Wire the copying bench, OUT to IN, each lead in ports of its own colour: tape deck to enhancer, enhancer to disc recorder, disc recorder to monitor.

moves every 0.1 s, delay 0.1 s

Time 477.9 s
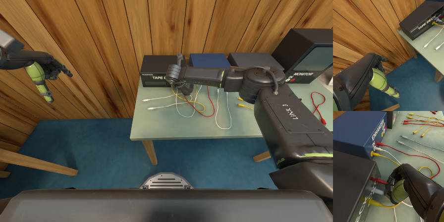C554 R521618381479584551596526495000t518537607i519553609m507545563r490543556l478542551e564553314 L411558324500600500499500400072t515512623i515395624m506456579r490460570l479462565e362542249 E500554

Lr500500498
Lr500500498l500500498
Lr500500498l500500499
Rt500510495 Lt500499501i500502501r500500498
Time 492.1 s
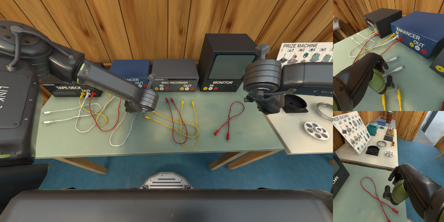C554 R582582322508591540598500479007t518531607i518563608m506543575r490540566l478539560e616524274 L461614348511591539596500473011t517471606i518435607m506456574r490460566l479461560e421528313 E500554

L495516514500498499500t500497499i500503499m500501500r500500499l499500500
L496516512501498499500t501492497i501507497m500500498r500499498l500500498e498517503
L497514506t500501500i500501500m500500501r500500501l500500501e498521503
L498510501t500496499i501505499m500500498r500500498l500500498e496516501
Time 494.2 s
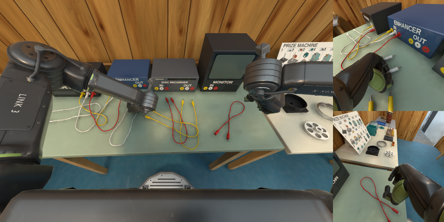C554 R581582322508591540598500479007t518531607i518563608m506543575r490540566l478539560e616524274 L459622353510591540597500476000t518464606i519444607m506457574r490460566l478461559e420537315 E500554

Li500504501
Lt500500499i500501499
Lt500496498i500502498m500500497r500500497l500500498
L500501498t500495498l501500497
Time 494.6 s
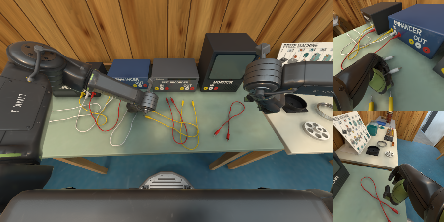C554 R582582322508591540598500479007t518531607i518563608m506543575r490540566l478539560e616524274 L459622353510591540597500476000t518465605i519446607m506457574r490460565l478461559e420537315 E500554

L499497498t500495499i501503499m500500497r500500497
L499491499m500500497r500500497l501499497
L499482500t500498500i500502500m500500497r500500497
L499476501500499499500m500500497l500500498
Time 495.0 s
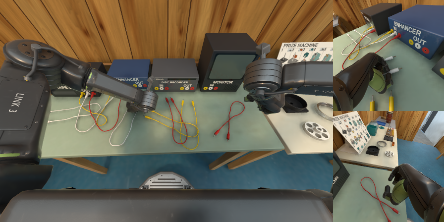C554 R582582322508591540598500479007t518531607i518563608m506543575r490540566l478539560e616524274 L459619353510591539597500476000t518463606i519446607m506456569r490460561l479460555e419534314 E500554

L497475508501496495500m500500497r500499498l500499498
L496479516502493491500l500499499
L495488522502490489500m500499500r499499500
L495497525502489488500
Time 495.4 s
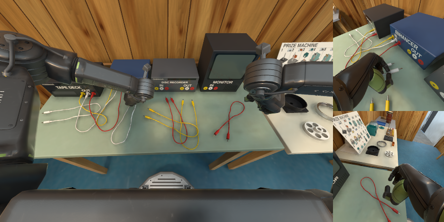C554 R582582322508591540598500479007t518531607i518563608m506543575r490540566l478539560e616524274 L459610359516589543598489486000t518463606i519446608m506456567r490459559l479459554e414531312 E500554

L495505526503490488500
L496510526503491489500t500497499i500503499
L498515521502494493500m500500499r500499499
L499516515t501496498i501504498m500500498l500500499
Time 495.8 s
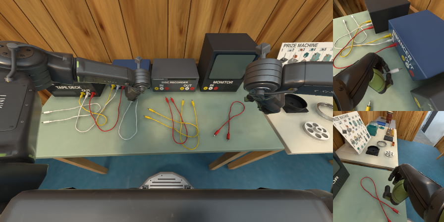C554 R582582322508591540598500479007t518531607i518563608m506543575r490540566l478539560e616524274 L458615371524585548597474498000t517463606i519446608m507456567r490459560l479459554e413537312 E500554

L500510507r500499498
Lt500497499
Li500502499r500501500
Lm500500501l501500501
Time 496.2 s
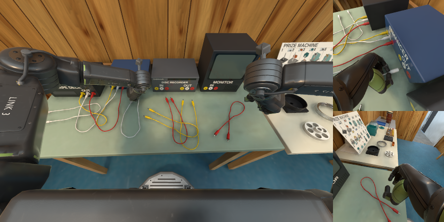C554 R582582322508591540598500479007t518531607i518563608m506543575r490540566l478539560e616524274 L458618373524584548597474498000t517463606i519446608m507456566r490458558l478459553e414539313 E500554

Lm500501502r500500502
hold
hold
L497497501499496500500
L496495502499494500500
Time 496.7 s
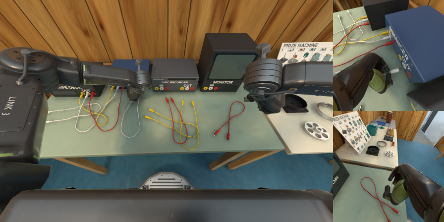C554 R582582322508591540598500479007t518531607i518563608m506543575r490540566l478539560e616524274 L458617373523585548597474499000t517463606i519446608m507457567r490458560l479459554e415539313 E500554

L497496503499496500500
L498498504
L499499504
L500499504
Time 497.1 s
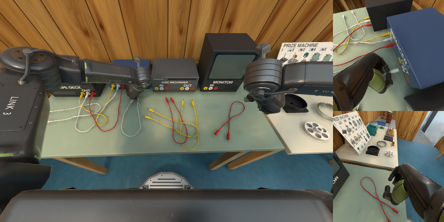C554 R582582322508591540598500479007t518531607i518563608m506543575r490540566l478539560e616524274 L457616375521585548597474504000t517463606i519446608m507457567r490458560l479459554e416539314 E500554

hold
L499499500
hold
hold
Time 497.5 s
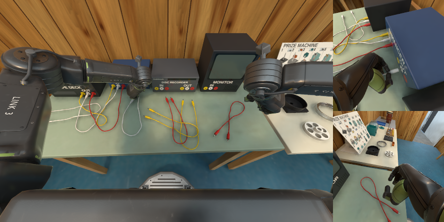C554 R582582322508591540598500479007t518531607i518563608m506543575r490540566l478539560e616524274 L457616376521585548597474504000t517463606i519446608m507457567r490458560l479459554e416539314 E500554

hold
hold
hold
hold
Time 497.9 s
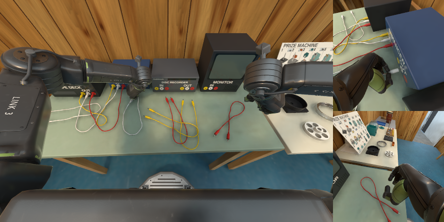C554 R582582322508591540598500479007t518531607i518563608m506543575r490540566l478539560e616524274 L457616376521585548597474504000t517463606i519446608m507457567r490458560l479459554e416539314 E500554

L500497501503498500500
L500496502505497500500t501496498i501504498
L500497503504498500500t501495497i501505497m500499498r500500498l500500499
L500498505t501494497i501506497l500500498
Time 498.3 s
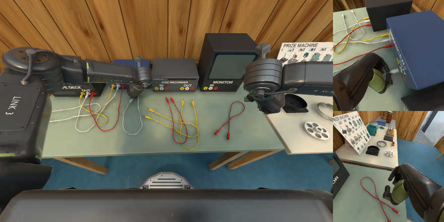C554 R582582322508591540598500479007t518531607i518563608m506543575r490540566l478539560e616524274 L457616376519583552596474506000t517463606i519446608m507457567r490458560l479459554e417539314 E500554

L500499506t501493496i501507496m500500497r500499497
L500498507t502492496i502508496m500500497l500499498
L500498507i502509495m500499498r500499498
L500498507
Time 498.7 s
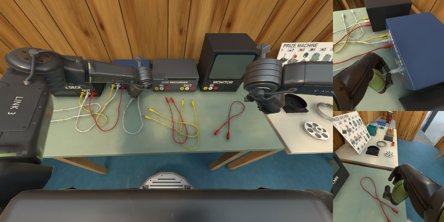C554 R582582323508591540598500479007t518531607i518563608m506543575r490540566l478539560e616524275 L457616379519583553596474506000t517463606i520446608m507456564r490457557l478459552e418540315 E500554

L501498506t501491495m500499499
hold
hold
hold
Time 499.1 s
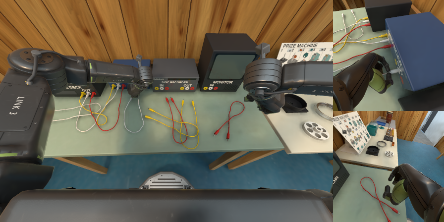C554 R582582323508591540598500479007t518531607i518563608m506543575r490540566l478539560e616524275 L457616379519583553596474506000t518463606i521446608m507455563r490457556l478458551e418540315 E500554

hold
L499498502
L499498499500500500500
L499499497
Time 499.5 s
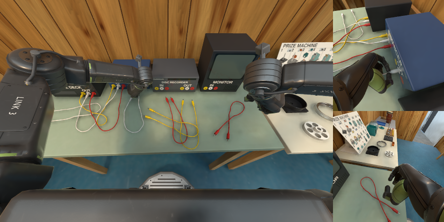C554 R582582323508591540598500479007t518531607i518563608m506543575r490540566l478539560e616524274 L457616378519583553596474506000t518463606i521446608m507455563r490457556l478458551e418540314 E500554

L499499496
Lt500492496i499508496
Lt500493496i499507496
Lt500492496i500508496
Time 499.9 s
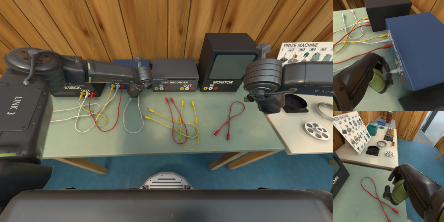C554 R582582322508591540598500479007t518531607i518563608m506543575r490540566l478539560e616524274 L457616377519583553596474506000t518463607i519447608m507455563r490457556l478458551e417539314 E500554

Lt501491495i502508495
Lt501490495
Li502509495
hold
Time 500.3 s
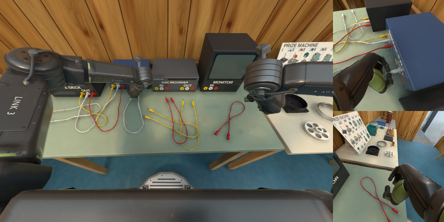C554 R582582322508591540598500479007t518531607i518563608m506543575r490540566l478539560e616524274 L457616377519583552596474506000t519463607i521446609m507455563r490457556l478458551e417539314 E500554

Lt500491495i500509494m500500501
L499498498t499496496i497504495m500501504r500501502l501501502
L500497498t499502499i495497498m500500507r500501504l501501503
L500495497t499506501i494492499m500501509r500502505l500502505
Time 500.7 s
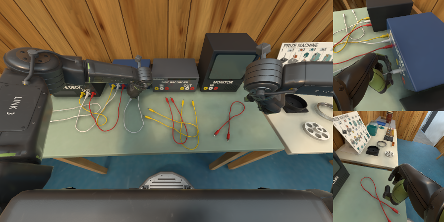C554 R582582322508591540598500479007t518531607i518563608m506543575r490540566l478539560e616524274 L457616377519583552596474506000t518463606i521446607m507456566r490458558l479459553e417539314 E500554

L500490495i498490501r500501504l500501503
L501482495500498500500t500504500i498493500m500501505
L504479492500495501500i499498500r500500502l500500502e505486500
L509483484499490502500r500500502
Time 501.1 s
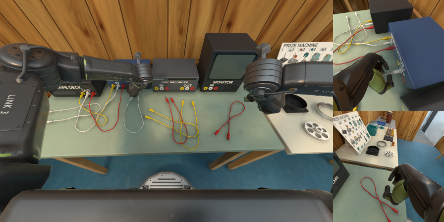C554 R582582322508591540598500479007t518531607i518563608m506543575r490540566l478539560e616524274 L458609375516583553596475510007t518469607i518437608m507456574r490459562l478460556e417535314 E500554

L513490478497485503500r500500502
L515495475497484504500r500500502l500500502
L515498475497483504500r500500502
L515499475497483503500l501500501
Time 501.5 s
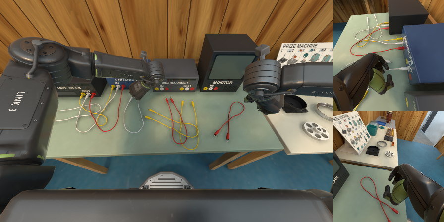C554 R582583322508591540598500479007t518531607i518563608m506543575r490540566l478539560e616524274 L463607364499586552592481533006t518468606i518437608m507457574r490459565l478460559e427535316 E500554

L515500475496483503500r500501501
L514500476496483503500l501501501
L514499476496483502500
L514499475496483502500e521502501
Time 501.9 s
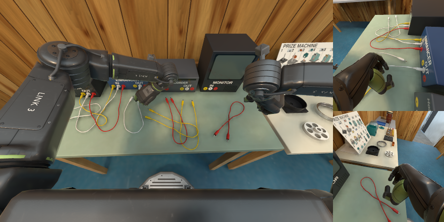C554 R581582322508591540598500479007t518531607i518563608m506543575r490540566l478539560e616524274 L469607353483588544581487557006t518469606i518437608m507457574r490460566l479461560e437539317 E500554

L514499475496483502500e523497500
L514499476496484501500e520499500
L514499476495484501500e518503500
L514499476495483501500e516506500
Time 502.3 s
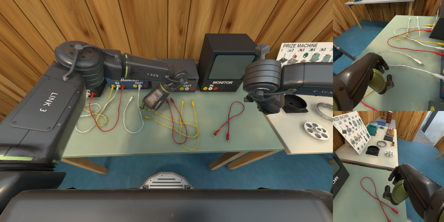C554 R581582322508591540598500479007t518531607i518563608m506543575r490540566l478539560e616524274 L475607342471590533564493577006t518469606i518437608m507457574r490460566l479461560e445538317 E500554

L514500476496483501500e512510500
L513501476496484500500e506517501
L511505480496486500500e503523501
L506512487497491500500e502524500
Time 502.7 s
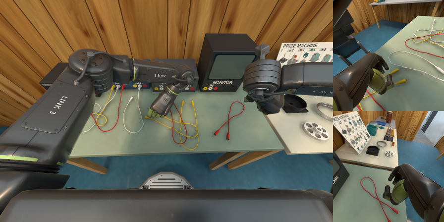C554 R581582322508591540598500479007t518531607i518563608m506543575r490540566l478539560e616524275 L481609332463591519543499590006t518469606i518437608m507457574r490460566l479461560e448545317 E500554

L503515492499495500500e500521499
L501509496
hold
hold
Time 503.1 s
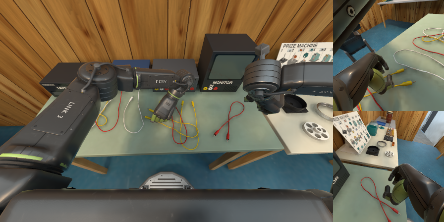C554 R581582322508591540598500479007t518531607i518563608m506543575r490540566l478539560e616524274 L482613330462591516539500592006t518469606i518437608m507457574r490460566l479461560e448550317 E500554

hold
hold
L493506501500500499500e496499500
L487513502e496497501
L486517502e496496500
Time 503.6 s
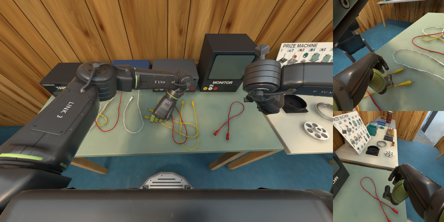C554 R581583322508591540598500479007t518531607i518563608m506543575r490540566l478539560e616524275 L479616331463591516539500592006t518469606i518437608m507457574r490460566l479461560e447550317 E500554

L488517501e499497500
L492514500
L497510499500499500500
L499506499
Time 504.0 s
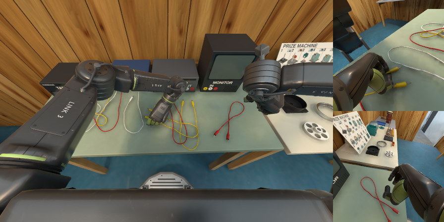C554 R581583322508591540598500479007t518531607i518563608m506543575r490540566l478539560e616524274 L476623331463591516539500592007t518469606i518437608m507457574r490460566l479461560e447550317 E500554

hold
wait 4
Li499500500
Lt499497501i500503500
Lt499495500i500505500
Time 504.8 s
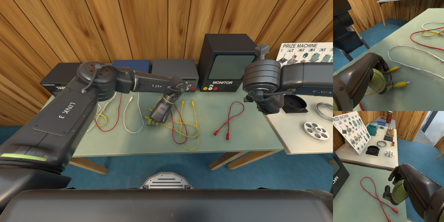C554 R581583322508591540598500479007t518531607i518563608m506543575r490540566l478539560e616524275 L476623332463591516539500592006t518468606i518438608m507457574r490460566l479461560e447550317 E500554

hold
Lt500497500i501505500
Li501505500
Lt500498500
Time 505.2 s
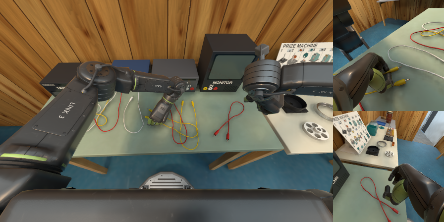C554 R581583322508591540598500479007t518531607i518563608m506543575r490540566l478539560e616524275 L476623332463591516538499592000t518465606i519443608m507457574r490460566l479461560e447550317 E500554

Lt499503500i500505500
Lt500501500i500501500
Lt499498499i500503499m500500499r500499499l500500499
Lt500495498i501504498m500500497r500500497l500500497
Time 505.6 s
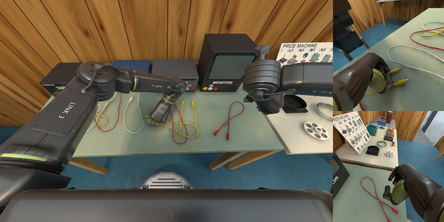C554 R581583322508591540598500479007t518531607i518563608m506543575r490540566l478539560e616524275 L476623332463591516538499592000t518466606i519447607m507456574r490460566l479461560e447550317 E500554

L499500499t500495498l501500497
L499497499t500495498i501504498m500500497r500500497
L499492499m500500497r500500497l501499497
L499488499t500496499i500503499m500500497r500500497
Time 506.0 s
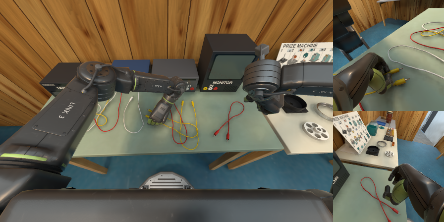C554 R581583322508591540598500479007t518531607i518563608m506543575r490540566l478539560e616524274 L476622331463591516538500592000t518464606i519448607m507456571r490460563l479461557e447550317 E500554

L499486499t500498500i500502500m500500497r500500497
L499489499i500502499m500500497r499499498l500499499
Lt500497499m500500499
hold
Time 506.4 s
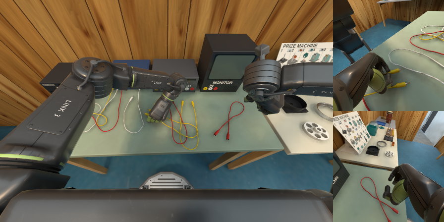C554 R581583322508591540598500479007t518531607i518563608m506543575r490540566l478539560e616524274 L476618331463591516538500592000t518464606i519447608m507456567r490460560l479460554e446547317 E500554

hold
L498488501500502500500t501496498i501503498r500499501
L495478504501505500500i501504498r500499500
L490481509503510499500m500499499r500499499l500500499
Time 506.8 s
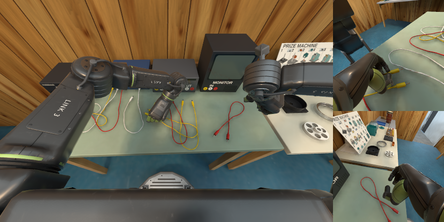C554 R581583322508591540598500479007t518531607i518563608m506543575r490540566l478539560e616524274 L476615332463591517541500591000t518464606i519447608m507456567r490459560l479459554e445544317 E500554

L486491514504515499500t500496498m500499498r500499498
L484497517504518499500
L484499518504518499500l500500499
L484499518504518499500
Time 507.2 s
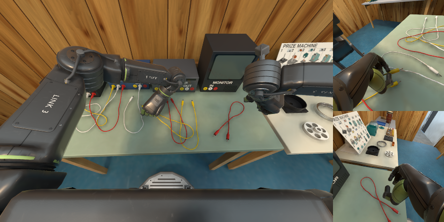C554 R581583322508591540598500479007t518531607i518563608m506543575r490540566l478539560e616524274 L471611339470591530561494579000t518464606i519447608m507455565r490458558l478459553e440539317 E500554

L484499517504518498500
L483499517504518498500
L483499517504518498500
L484499517504518497500
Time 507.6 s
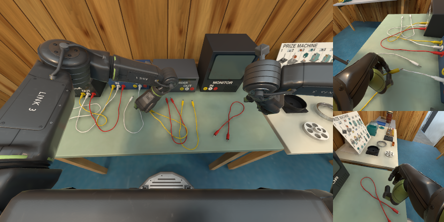C554 R581583322508591540598500479007t518531607i518563608m506543575r490540566l478539560e616524274 L464611348482589542580488559000t518464606i519447608m507455565r490458558l478459552e432535317 E500554

L484499517503518497500
L484499518503518497500
L484499518503517496500
L483499518503517496500
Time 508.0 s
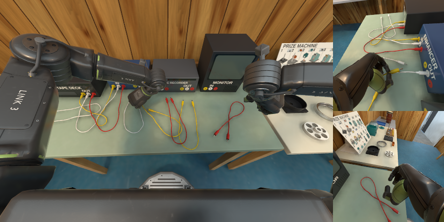C554 R581583322508591540598500479007t518531607i518563608m506543575r490540566l478539560e616524274 L458611357499588548592482534000t518464606i519447608m507455565r490458558l478459552e422532314 E500554

L483500518503518496500
L484502520503518496500e476496491
L485506521502516496500
L490512520501510498500t500495498m500500499r500500499
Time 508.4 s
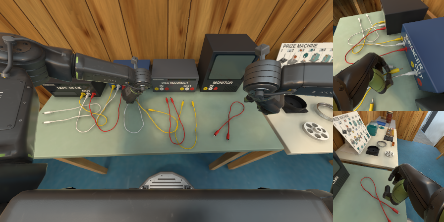C554 R582583322508591540598500479007t518531607i518563608m506543575r490540566l478539560e616524274 L452612366518585549597476508000t518464606i519447608m507455565r490458558l478459552e411531311 E500554

L494516516501505499500t501494497i501505497m500500498r500499499l500499499
L498510508t500495498i500504498
L499502502t500496498r500499499
L500499499
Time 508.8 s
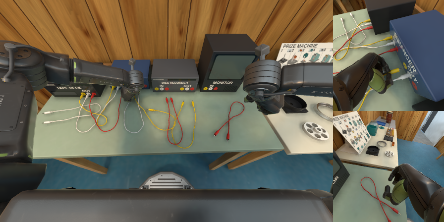C554 R582583322508591540598500479007t518531607i518563608m506543575r490540566l478539560e616524274 L450617372523585548597474500000t518464606i519447608m507455563r490457557l478458552e411535311 E500554

Lm500500501
Li501504498
hold
hold
